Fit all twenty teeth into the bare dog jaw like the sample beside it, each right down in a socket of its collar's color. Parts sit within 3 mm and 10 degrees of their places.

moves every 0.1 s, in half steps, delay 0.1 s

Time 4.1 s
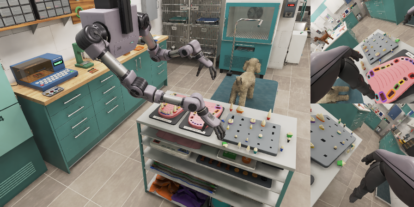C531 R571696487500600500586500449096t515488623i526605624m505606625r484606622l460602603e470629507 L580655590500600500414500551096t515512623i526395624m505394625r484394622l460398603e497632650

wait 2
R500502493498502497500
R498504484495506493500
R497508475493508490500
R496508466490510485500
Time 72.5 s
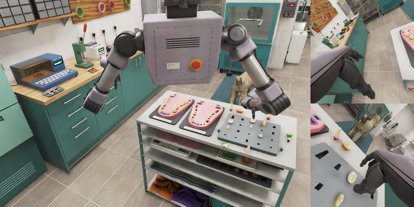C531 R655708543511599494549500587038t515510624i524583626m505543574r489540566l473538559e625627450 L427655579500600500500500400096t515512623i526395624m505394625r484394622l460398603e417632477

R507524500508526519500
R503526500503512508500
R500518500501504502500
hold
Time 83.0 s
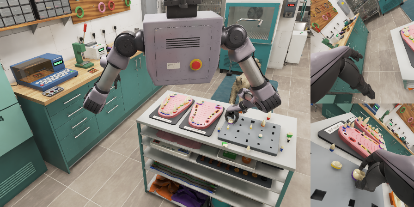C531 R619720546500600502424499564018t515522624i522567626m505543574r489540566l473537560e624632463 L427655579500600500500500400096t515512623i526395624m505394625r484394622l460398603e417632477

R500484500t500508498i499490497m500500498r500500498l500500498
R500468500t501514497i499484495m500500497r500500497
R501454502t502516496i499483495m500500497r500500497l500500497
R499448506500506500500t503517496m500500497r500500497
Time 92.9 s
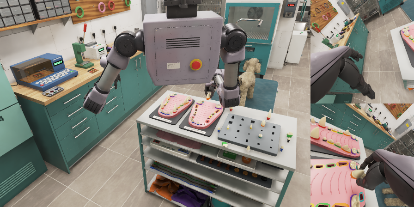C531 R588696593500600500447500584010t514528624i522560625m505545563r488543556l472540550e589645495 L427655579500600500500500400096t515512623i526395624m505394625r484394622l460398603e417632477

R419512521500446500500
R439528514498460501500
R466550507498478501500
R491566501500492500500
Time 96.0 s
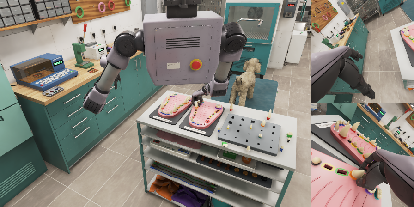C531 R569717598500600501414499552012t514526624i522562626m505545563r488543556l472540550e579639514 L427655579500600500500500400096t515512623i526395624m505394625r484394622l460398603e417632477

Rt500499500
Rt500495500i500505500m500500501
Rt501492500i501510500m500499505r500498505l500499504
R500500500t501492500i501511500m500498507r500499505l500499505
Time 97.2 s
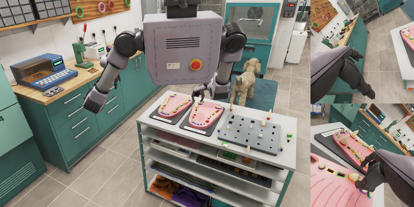C531 R571705593499600500412499547021t515521624i523572625m505544574r489540566l473538559e582642507 L427655579500600500500500400096t515512623i526395624m505394625r484394622l460398603e417632477

R550500388498460501500
R554502383498458501500
R554502383498458501500
R551502382498458501500
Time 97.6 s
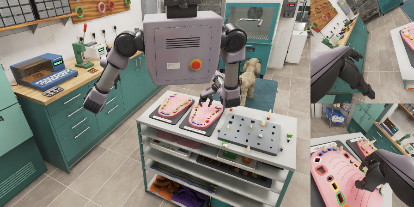C531 R581704571500600501402500521021t515522624i523571625m505544574r489540566l473538559e593645490 L427655579500600500500500400096t515512623i526395624m505394625r484394622l460398603e416632477

R553502384498458501500
R553502384498460501500
R554502386497460500500
R552502387499458498500
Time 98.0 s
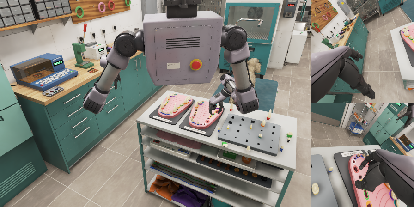C531 R592704546499600500400500490021t515522624i523571625m505544574r489540566l473538559e608641473 L427655579500600500500500400096t515512623i526395624m505394625r484394622l460398603e416632477

R551500385500458500500
R551500385498460501500
R552500387498460501500
R550500388498460501500
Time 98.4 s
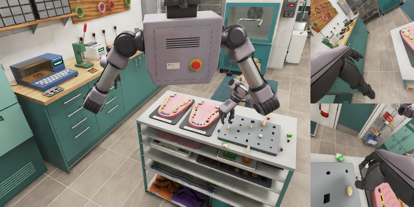C531 R603704520500600500408500460021t515522624i523571625m505544574r489540566l473538559e622632457 L427655579500600500500500400096t515512623i526395624m505394625r484394622l460398603e416632477

R553502384497460500500
R550502388499460498500
R549502389500460500500
R544516403500466500500
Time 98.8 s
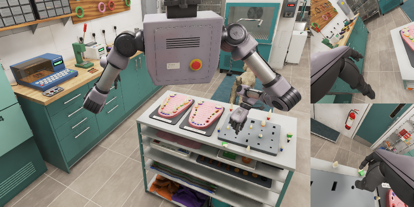C531 R614705496500600500424500434021t515522624i523571625m505544574r489540566l473538559e633618445 L427655579500600500500500400096t515512623i526395624m505394625r484394622l460398603e417632477

R536530423500472500500
R516534454498484501500
R507528483499494498500
R502518496
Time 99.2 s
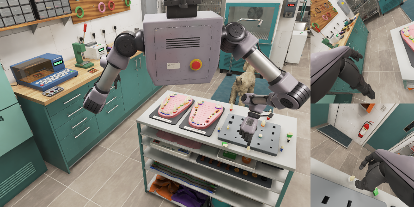C531 R622710479499600500440500420021t515522624i523571625m505544574r489540566l473538559e634613438 L427655579500600500500500400096t515512623i526395624m505394625r484394622l460398603e417632477

hold
hold
hold
hold
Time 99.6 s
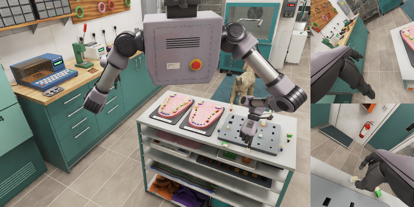C531 R622712478500600500440500420021t515522624i523571625m505544574r489540566l473538559e631615437 L427655579500600500500500400096t515512623i526395624m505394625r484394622l460398603e417632477

R500514503500504500500t500501500i500499500
R501528504500506500500t500504500i500496500
R501536504501506502500i500496500
R500536503501504502500t500504500i500496500
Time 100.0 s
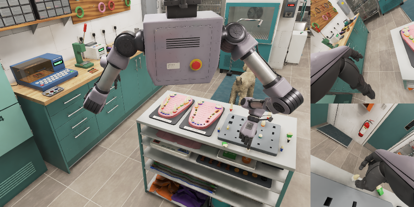C531 R622716479500600500438500422017t515524624i522569625m505544574r489540566l473538559e629618438 L427655579500600500500500400096t515512623i526395624m505394625r484394622l460398603e417632477

R500530500500502500500t500504500i500496500
R500520500t500504500i500496500
Rt500504500i500496500
Rt500504500i500495500
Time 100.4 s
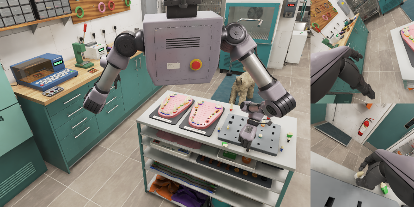C531 R622722479499600500437500423010t515528624i522564625m505544574r489540566l473538559e624623440 L427655579500600500500500400096t515512623i526395624m505394625r484394622l460398603e417632477

Rt500504500i500495500
Rt500504500i500495500
R500502500t500502499i500497499
R500498500t500509497i499491496m500500498r500500498l500500499
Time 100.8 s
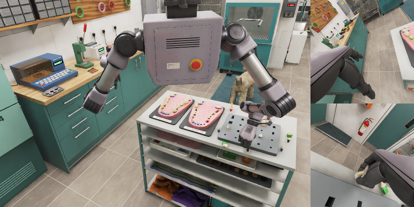C531 R622721479500600500437500423005t515531625i522560626m505544574r489540566l473538559e624623440 L427655579500600500500500400096t515512623i526395624m505394625r484394622l460398603e417632477

R498484501t501515495i499486494m500500497r500500497l500500497
R496466505500504500500t502517495i499485494m500500497r500500497
R480450524500518500500i499485494m500500497r500500497l500500498
R462440549500532500500t504516495m500500497r500500497l500500498
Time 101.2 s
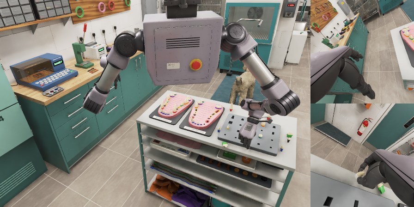C531 R621717480500600500434500424003t513533624i522559625m505544571r489540563l473538557e627620439 L427655579500600500500500400096t515512623i526395624m505394625r484394622l460398603e417632477

R438456576498548501500m500500497r500500497l500500498
R426482592498560501500m500500497r500501497l500500498
R417496601500564503500
R417500601500566503500m500500497r500501498l500501498
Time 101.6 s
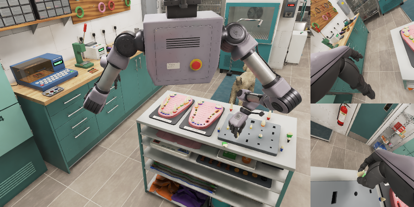C531 R608709497500600499411500454003t514533624i522559625m505544567r488541559l473538554e630619442 L427655579500600500500500400096t515512623i526395624m505394625r484394622l460398603e417632477

R417500601501566502500
R417500601501564502500m500500497r500501498l500501498
R417500601501566502500
R419500600500566500500
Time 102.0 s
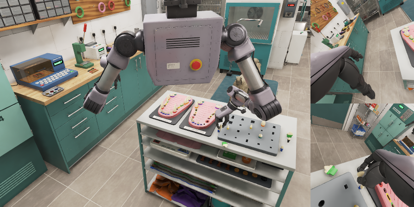C531 R590709519498600499400498502003t514533624i522559625m505544564r488542557l473539552e616632447 L427655579500600500500500400096t515512623i526395624m505394625r484394622l460398603e417632477

R422500594501562502500t505516495m500501499r500501499l500501499
R429502587501556502500
R455508557502538499500
R475514527502520499500
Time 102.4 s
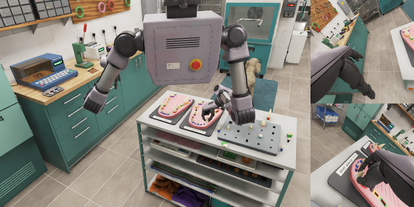C531 R574709539497600500410497544004t515533624i522559625m505545562r488543555l472540551e593642453 L427655579500600500500500400096t515512623i526395624m505394625r484394622l460398603e417632477

R491510509
hold
hold
hold
hold
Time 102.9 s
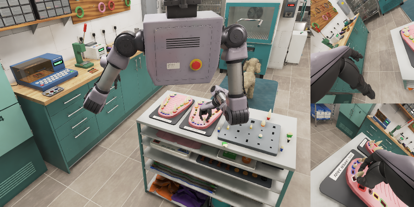C531 R572711541497600500413497549004t515533624i522559625m505545562r488543555l472540551e587643454 L427655579500600500500500400096t515512623i526395624m505394625r484394622l460398603e417632477

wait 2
R503506500497500500500
R503510500494500499500
R503514500
R500516500
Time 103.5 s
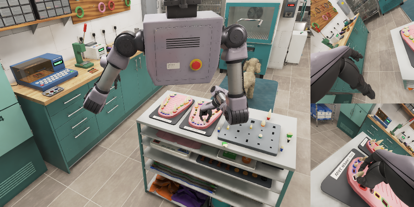C531 R572712541498600498413499549004t515533624i522559625m505545562r488543555l472540551e587644455 L427655579500600500500500400096t515512623i526395624m505394625r484394622l460398603e417632477

R500518500
R500518500499500498500
R500514500
R500510500
